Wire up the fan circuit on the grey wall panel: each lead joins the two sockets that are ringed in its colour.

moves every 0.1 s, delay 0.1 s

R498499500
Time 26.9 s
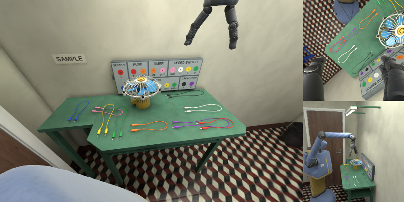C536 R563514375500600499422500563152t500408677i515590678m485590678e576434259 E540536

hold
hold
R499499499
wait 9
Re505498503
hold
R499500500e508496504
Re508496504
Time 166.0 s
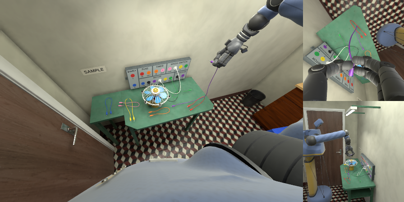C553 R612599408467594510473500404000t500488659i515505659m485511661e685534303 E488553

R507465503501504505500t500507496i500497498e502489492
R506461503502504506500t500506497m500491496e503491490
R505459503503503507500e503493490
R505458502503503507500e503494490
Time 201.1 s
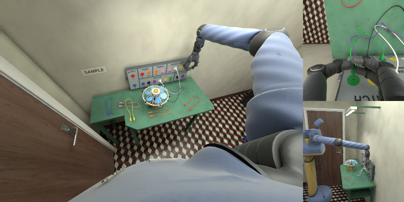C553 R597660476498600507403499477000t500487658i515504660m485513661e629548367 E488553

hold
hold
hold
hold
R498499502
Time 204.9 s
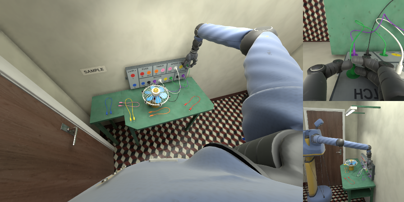C553 R595661483497600509403500478000t500487658i515504659m485514661e622550371 E488553

Rt500490502i500516502m500507500
Rt500493501i500511502m500506501
Ri500505501
Rt500500499m500501500
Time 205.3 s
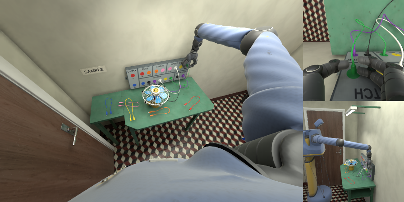C553 R595661483497600509403499478021t500477659i515521660m485521660e622550371 E488553

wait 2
R499497497
R499490496
R497483494500499500500
R491484489500496500500
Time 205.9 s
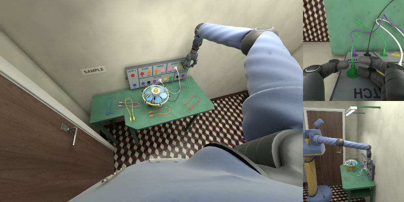C553 R595659483497600509403500477021t500477658i515521660m485521660e623548370 E488553

R483490483499492500500e500491499
R473494477498486500500e500487500
R464495472498482500500e501490499
R456498465497478500500e501494499
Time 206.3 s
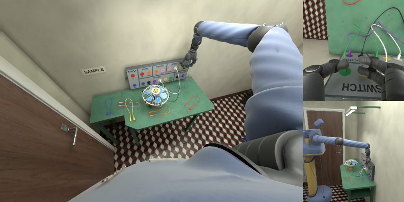C553 R587656475496600507407499463021t500477658i515521660m485521660e627543368 E488553

R452497462497475501500
R448496460497474501500
R447497459497473500500
R445497459497472500500e486489507
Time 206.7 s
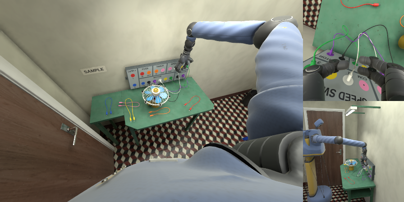C553 R567655459495600502427498432021t500477658i515521660m485521660e628540367 E488553

R445497459497472500500e479481510
R446496458497472499500e478482510
R446496458497472499500e477491511
R447497458497473500500e476494511
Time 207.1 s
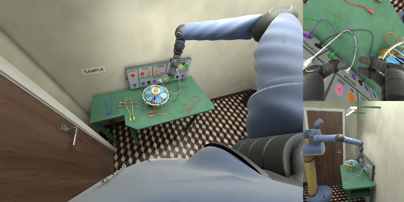C553 R547654443496600498455496411021t500477658i515521660m485521660e622533370 E488553

R446496459498473500500
R447496459498473500500
R446496459498472499500
R446497459498473499500e462494514
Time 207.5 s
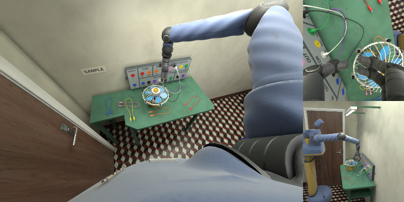C553 R523653424499600494499494400021t500477658i515521660m485521660e608529375 E488553

R446497459498473499500e460492513
R448499460498474500500e459495512
R450503460498475500500e459497511
R452507460499475499500e457501511
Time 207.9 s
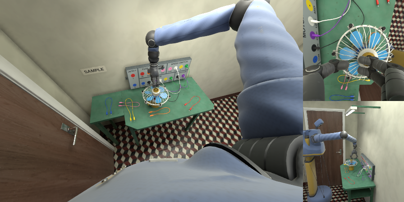C553 R504653408503600493534492406021t500477658i515521660m485521660e596526379 E488553

R453511460499475499500e455504510
R453516460499475500500e454508509
R454519460499474500500e453510508
R458524462500473501500e454512506
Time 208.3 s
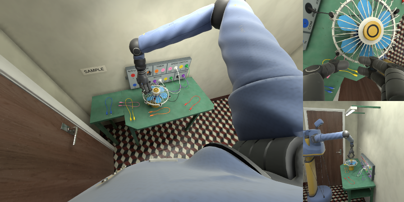C553 R482659389507600494569490428021t500477658i515521660m485521660e570527384 E488553

R464529464500473502500e462523505
R469536467500472503500e471532505
R472541469500471503500
R474546470500469504500
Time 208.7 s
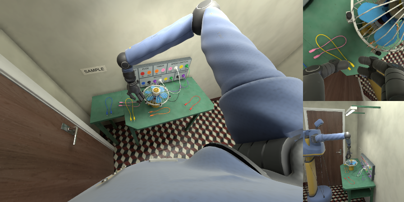C553 R468673375507600496592492463021t500477658i515521660m485521660e555537386 E488553

R475548470499469504500
R478546472499470504500
R481541475499473504500
R485532481499479503500
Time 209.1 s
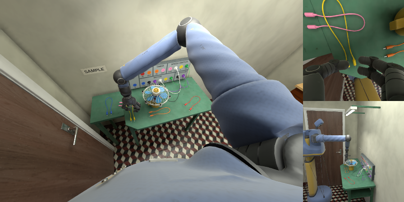C553 R458694363504600497600496507021t500477658i515521660m485521660e542550385 E488553

R489523486499485503500e487515498
R493514491499490502500
R496507494499494501500
R498503496
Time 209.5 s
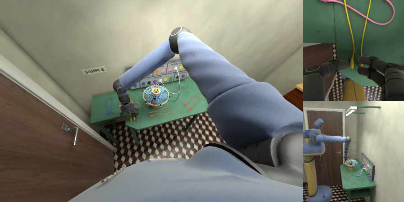C553 R454704358502600496596499528021t500477658i515521660m485521660e538556385 E488553

hold
hold
R499499499
hold
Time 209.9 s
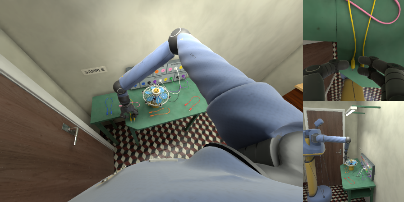C553 R454705357501600495596500529021t500477658i515521660m485521660e538556385 E488553

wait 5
R500499500
hold
R499499499
hold
R499500499
R498504498502499496500
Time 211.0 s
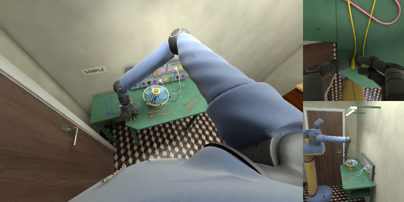C553 R454705357501600495596500528021t500477658i515521660m485521660e538556385 E488553

R497509497503499492500
R495512497503499492500
R497513498502499495500
R496510497500499499500
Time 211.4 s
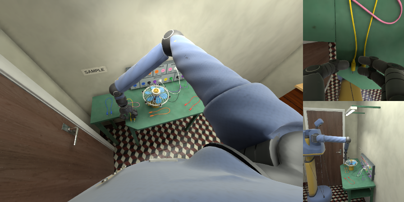C553 R453708357509600498595492529021t500477658i515521660m485521660e528558383 E488553

R494506497499500503500
R491502496499500505500
R490502496499500506500
R490502496499500506500
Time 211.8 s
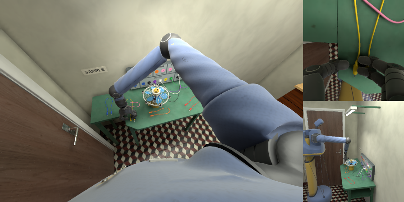C553 R451712356508600497595494530021t500477658i515521660m485521659e528561382 E488553

R492502497499500504500m500500501
R495503497499500503500
hold
hold
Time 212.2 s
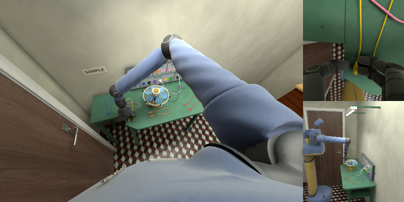C553 R447711356503600496595498530021t500477658i515521660m485521659e529562383 E488553

Rt500503500i500496499m500501501
Rt500505500i500495500
Ri500495500
Rt500504500i500495500
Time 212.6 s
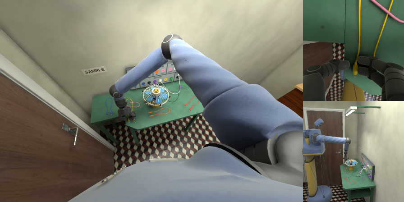C553 R447711355503600496595498530018t500480658i515519660m485521659e529562383 E488553

Ri500495500
Rt500503500i500495500
Rt500503500i500495500
Rt500503500i500495500
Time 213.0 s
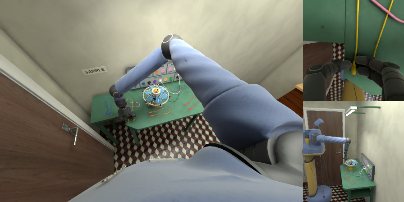C553 R447711355503600496595498530010t500484658i515512660m485522659e529562383 E488553

Rt500503500i500495500
Rt500504500i500495500
Ri500494500
Rt500500499i500498499m500499500
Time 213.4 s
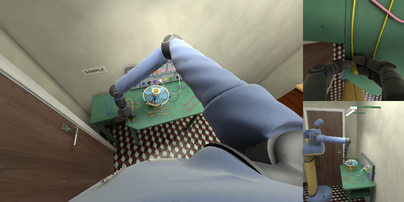C553 R447711355503600496595498530004t500488659i515507661m485522659e529562383 E488553

Rt500502498i500497497m500497499
Ri500497497m500497500
Rm500497500
Rt500503498i500496498m500497500
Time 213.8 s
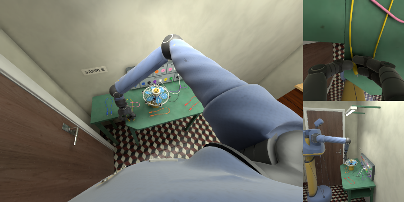C553 R447711355503600496595498530004t500488658i515507660m485521659e529562383 E488553

Rt500504498m500496500
hold
hold
Rt500505497i500495497m500496499
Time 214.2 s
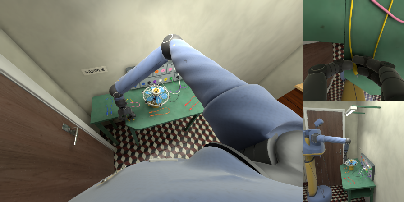C553 R447711355503600496595498530003t500488658i515506661m485520659e529562383 E488553

hold
hold
R500503499t500506496i500494496m500495498
hold
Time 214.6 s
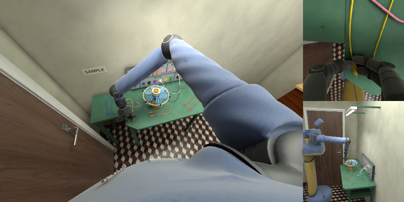C553 R447711355503600496595498530003t500488658i515506661m485520659e529562383 E488553

Rt500507496i500493496
hold
Rt500508495i500492495m500495498
R499499499500500500500
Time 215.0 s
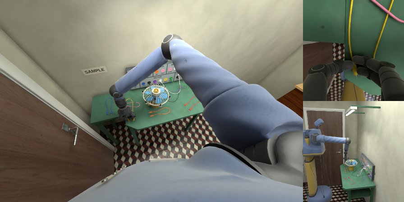C553 R447712356503600496595498530002t500488658i515506660m485519658e529562383 E488553

Rt500509495i500492495m500494498
Ri500491495m500493498
Rt500510494
Ri500490494m500492497
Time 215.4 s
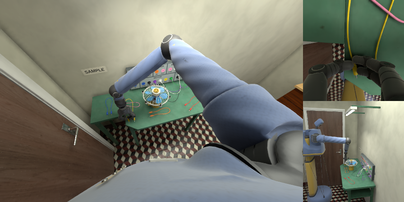C553 R447712355503600495595498530002t500489658i515506660m485519659e529562383 E488553

hold
Rt500505496i500497496m500494498
Rt500495500i500508499m500499500
Rt500490500i500514499m500502501
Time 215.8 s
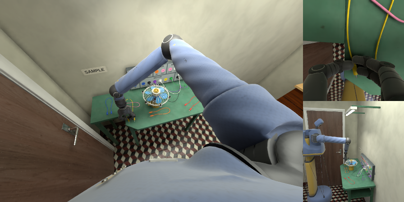C553 R447712355503600496595499530002t500488658i515506660m485519659e529562383 E488553

R500499499t500489500i500514500
Rt500493501i500509501
hold
Ri500501500
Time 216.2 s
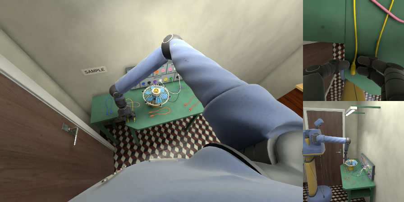C553 R447712355503600495595499530021t500477659i515521660m485521660e530562383 E488553

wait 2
R499498499
R500493499500500501500
R500489499500500502500
R500487499
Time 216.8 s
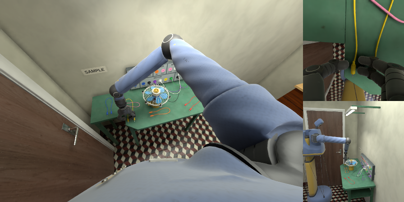C553 R447710355502600495595500530022t500477659i515521660m485521660e532560383 E488553

R499487498
R499490498
R499493499
hold
